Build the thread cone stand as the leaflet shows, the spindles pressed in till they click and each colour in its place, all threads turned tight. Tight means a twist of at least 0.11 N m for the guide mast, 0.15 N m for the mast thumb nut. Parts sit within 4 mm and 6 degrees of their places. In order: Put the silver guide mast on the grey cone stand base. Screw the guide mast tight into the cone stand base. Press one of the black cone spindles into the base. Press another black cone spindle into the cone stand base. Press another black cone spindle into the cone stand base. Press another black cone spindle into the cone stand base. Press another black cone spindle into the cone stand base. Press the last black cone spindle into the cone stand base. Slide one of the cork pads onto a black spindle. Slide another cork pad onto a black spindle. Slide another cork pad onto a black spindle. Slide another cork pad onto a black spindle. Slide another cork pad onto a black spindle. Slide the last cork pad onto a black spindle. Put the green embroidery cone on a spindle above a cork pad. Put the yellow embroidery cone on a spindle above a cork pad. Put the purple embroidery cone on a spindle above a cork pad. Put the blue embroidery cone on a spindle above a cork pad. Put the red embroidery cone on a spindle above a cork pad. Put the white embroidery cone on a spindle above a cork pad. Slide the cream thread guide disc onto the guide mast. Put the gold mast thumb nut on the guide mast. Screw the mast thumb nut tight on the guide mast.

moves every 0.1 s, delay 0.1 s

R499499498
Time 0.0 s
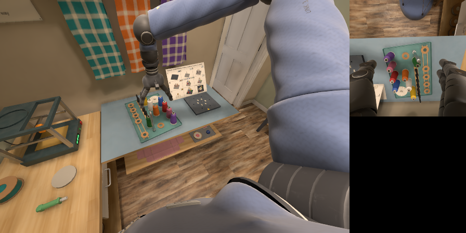C547 R471612387499600500405499469152t500408677i515590678m485590678e573490376

B503497501
B510491504
B519482508
B529474512
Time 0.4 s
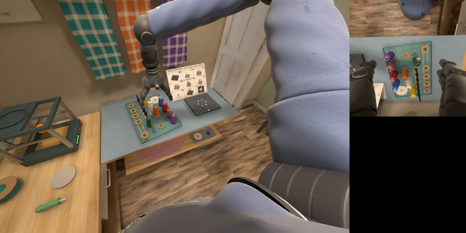C547 R471612388499600500405500469152t500408677i515590678m485590678e574491376

B536468514
R500500501 B540464516
B543462517
B543462517
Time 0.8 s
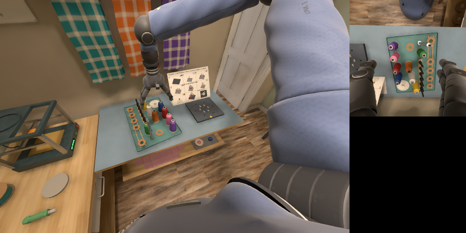C547 R471613387499600499405499469152t500408677i515590678m485590678e573491372

B539464516
B533469514
B526477510
B517485506
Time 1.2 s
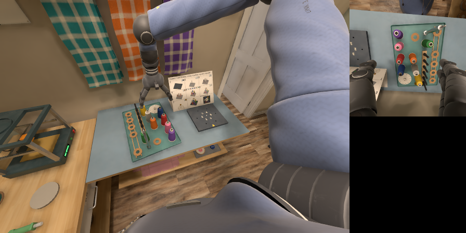C547 R470613386499600499405499469152t500408677i515590678m485590678e572490374

hold
hold
hold
hold
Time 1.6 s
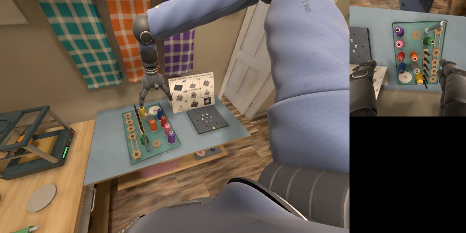C547 R470612386499600500405499469152t500408677i515590678m485590678e573490376

hold
R494504487500493500500t500505500i500495500m500495500
R486507469500485499500t500512500i500488500m500488500
R481508460501482499500t500511500i500489500m500489500
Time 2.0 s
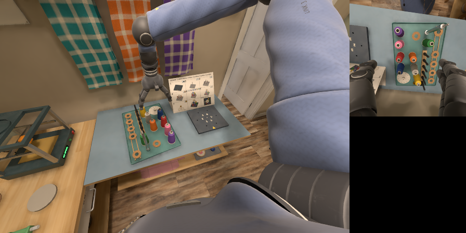C547 R468614380500600499409500459147t500414677i515584679m485584679e569490376

R481508460501481500500t500510499i500490499m500490499e479499502
R482509461500480500500t500507499i500490499m500490499e479499502
R483509461499481500500t500506500i500489500m500489500e477501502
R483510461499481500500t500506500i500488500m500488500e476503503
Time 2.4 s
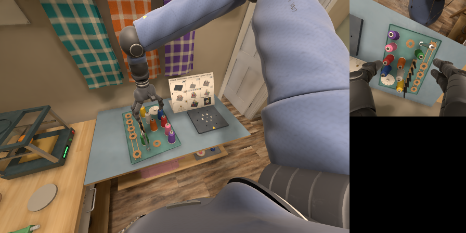C547 R460619364500600500424500434121t500426677i515570678m485570678e559489377

R483509462499481500500t500507500i500488500m500488500e475503502
R484508466500483500500t500508500i500488500m500488500e476503502
R487507471500486500500t500508500i500488500m500488500e480502501
R492504482499492501500t500508500i500488500m500488500
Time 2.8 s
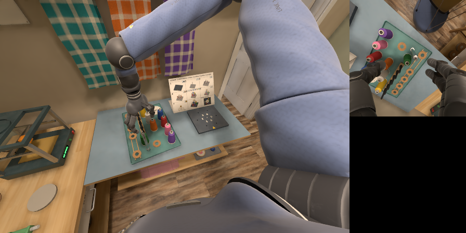C547 R454623350501600501444501417098t500435677i515555678m485555678e547489377

Rt500509500i500488500m500488500
Rt500509500i500488500m500488500
R500498500500500500500t500510500i500488500m500488500
Rt500510500i500488500m500488500
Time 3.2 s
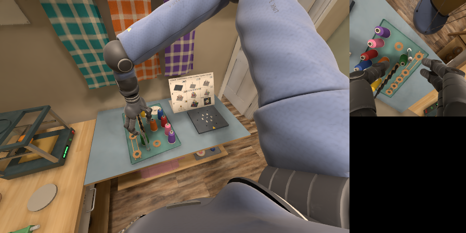C547 R453623349500600500446500416069t500447677i515539678m485539678e547489377

Rt500511500i500495500m500495500
R499499498t500512500i500495500m500495500
Rt500512500i500496500m500496500
Rt500512500
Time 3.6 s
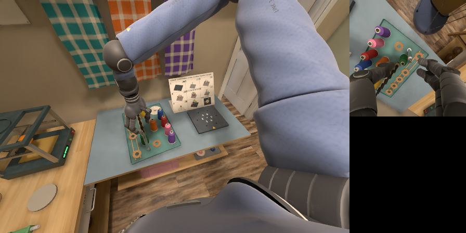C547 R453623349500600500446500416050t500460677i515533678m485533678e547489377

Rt500504499i500496499m500496499
Rt500510497i500490498m500490498
R499502498t500501500i500499500m500499500
R497516496t500506499i500497499m500497499
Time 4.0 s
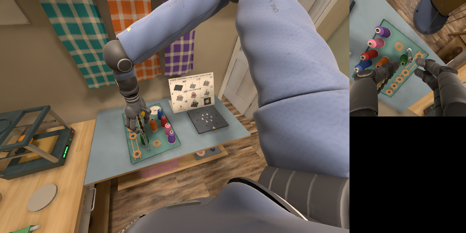C547 R453623349500600500446500416034t500470675i515526677m485526677e547490377

R496531494t500498501i500505501m500505501
R497542496t500499501e486529512
R499544498e488532512
R500537498e491528510
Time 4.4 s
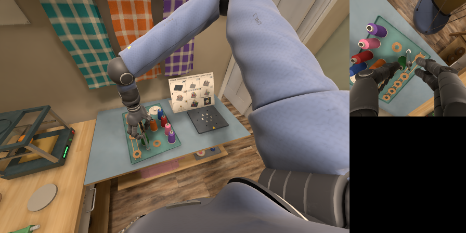C547 R452640347500600499445500416039t500468676i515530678m485530678e540501382

R501527498
R500513498
hold
hold
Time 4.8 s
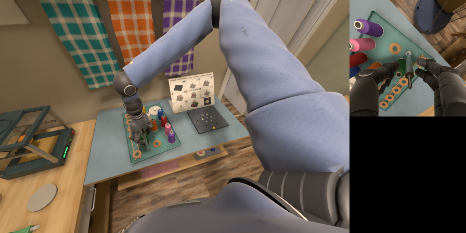C547 R453648347500600500445500416040t500468677i515530678m485530678e538507384

Rt500504500i500496500m500496500
Rt500512500i500488500m500488500
Rt500512500
Rt500512500i500488500m500488500
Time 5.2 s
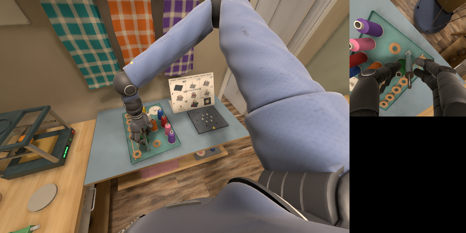C547 R453648347500600500445500416021t500478677i515522678m485522678e539507384

Rt500502500i500499500m500499500
Rt500505498i500496499m500496499
Rt500501500i500499500m500499500
Rt500504499i500497499m500497499
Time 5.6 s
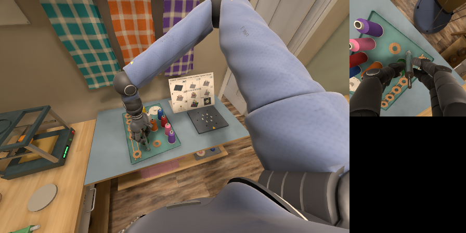C547 R453648347500600500445500416010t500484676i515517678m485517678e539507384

R499499499t500506499i500495499m500495499
Rt500508497i500494498m500494498
Rt500504498i500496499m500497499
Rt500504499i500495499m500497500
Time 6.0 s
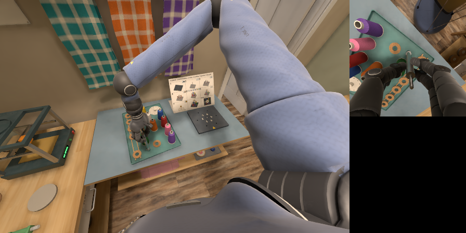C547 R453648347500600500445500416006t500486675i515515677m485514677e539507384

Rt500504499
Rm500497499
Rt500506498m500497499
Ri500495498m500496499
Ri500494498
Rt500506498
R499498498t500507497
Rm500496498
hold
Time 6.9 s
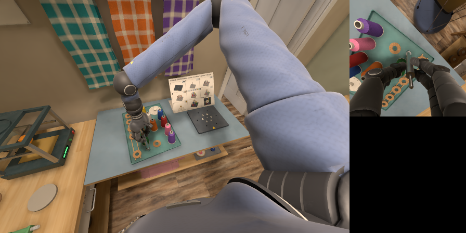C547 R453648347500600500445500416005t500486676i515515678m485513677e538507384

hold
R500485498t500507497i500493497
R504473497500499500500
R519474495500495500500t500508497m500495498e524481494
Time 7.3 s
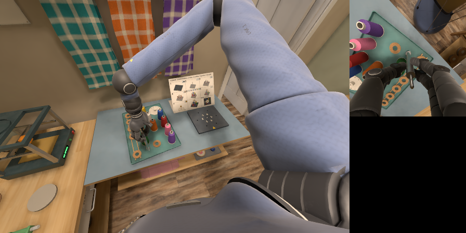C547 R453642347499600500446500416005t500486676i515514678m485513677e541503382

R534482493500490499500
R545489492500486499500
R548494492500482500500
R550496495499481500500e550498495
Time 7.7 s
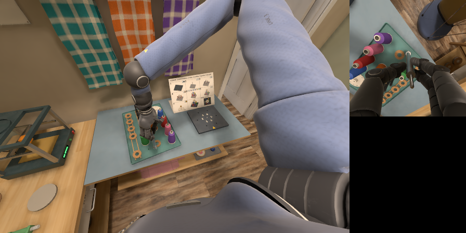C547 R471637344499600500464500407004t500487676i515515678m485513677e558498381

R550496499499481499500e552496493
R548495504500481499500e555499491
R548495508500481499500e559502489
R547495514500481499500e562504486
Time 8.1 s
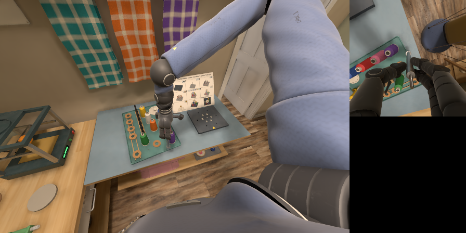C547 R493636346499600500493500400004t500487676i515515678m485513677e582497377

R545495520500481499500e561504483
R542495525500481499500e558508482
R538494529500481499500e554508481
R536495532500481499500e548508480
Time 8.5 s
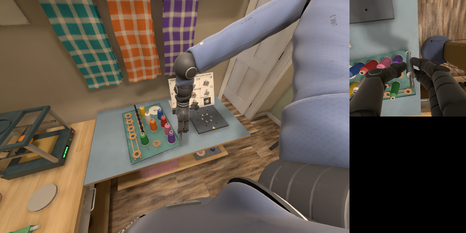C547 R512634357499600499522500402004t500487676i515515678m485513677e607499369

R534495535500481499500e543508480
R533495537501481499500e539509481
R533494537501481499500e535508482
R533494537501481499500e531508483
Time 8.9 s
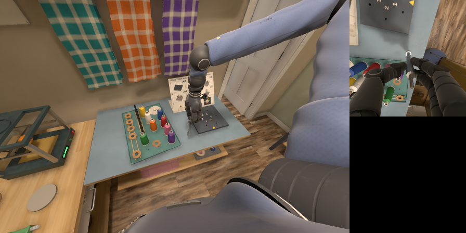C547 R527633373499600499549500413004t500487676i515515678m485513677e625502360

R533494537501481499500e528507484
R532494537501481500500e525507484
R532494537501481500500e521507486
R533494537501481499500e517506488
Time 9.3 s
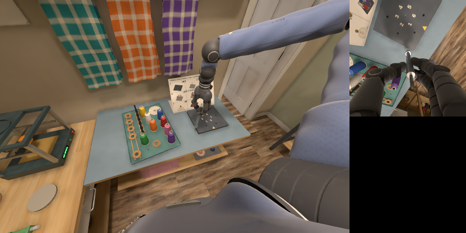C547 R541631390499600499572500431004t500487676i515515678m485513677e635505353

R533494537501481499500e514508491
R532494537501481499500e517518493
R532495537501481499500
R531497535501482500500
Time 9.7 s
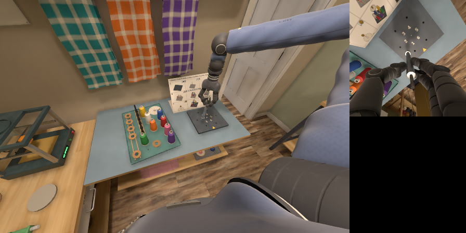C547 R556630406500600499589500454004t500487676i515515678m485513677e642510349

R529497532501484500500
R521500524501490499500
R513504516501496499500
R505505507
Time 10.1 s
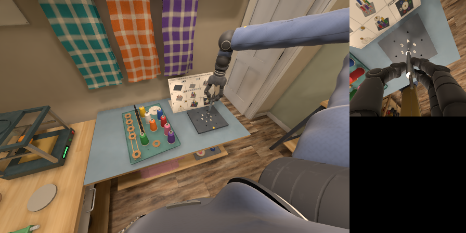C547 R567631418499600499595500469004t500487676i515514678m485513677e644512349

R501505501
R500505499
R499505498
R499505498
